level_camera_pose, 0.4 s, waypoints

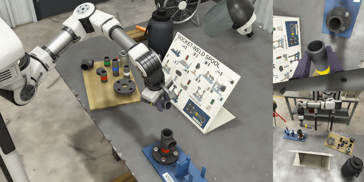R 92 803 847, 27 95 19, -62 32 -72, 33. Base. Camera 1045, 0 66 75, 100 1 0
R523701462527595519438532428033 B500500500

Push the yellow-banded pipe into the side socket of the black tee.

R542705424493596526416508447000
